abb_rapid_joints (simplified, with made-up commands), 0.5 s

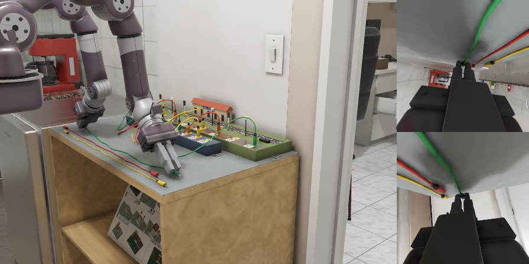R joints -5 46 51 76 -78 49 -8, 395 -323 29, -1 -74 -67, 100 -3 1, 9. L joints -14 48 49 75 -68 50 -10, 393 272 28, -2 74 -67, -100 -2 0, 10. Torso joints 825. Base. Camera -167 -1174 408, 58 77 -27, 80 -61 -1
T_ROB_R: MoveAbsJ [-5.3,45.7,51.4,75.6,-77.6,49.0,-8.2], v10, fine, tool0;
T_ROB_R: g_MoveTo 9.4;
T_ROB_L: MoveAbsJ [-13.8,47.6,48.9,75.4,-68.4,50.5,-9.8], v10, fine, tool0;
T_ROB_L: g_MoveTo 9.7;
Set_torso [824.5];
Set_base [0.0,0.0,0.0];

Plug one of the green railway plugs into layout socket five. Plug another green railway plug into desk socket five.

T_ROB_R: MoveAbsJ [-8.9,18.4,61.2,88.4,-82.2,44.1,18.7], v300, fine, tool0;
T_ROB_R: g_MoveTo 0.2;
T_ROB_L: MoveAbsJ [-18.0,25.8,49.5,83.5,-62.5,45.1,6.1], v300, fine, tool0;
T_ROB_L: g_MoveTo 0.0;
Set_base [0.0,-0.2,0.0];
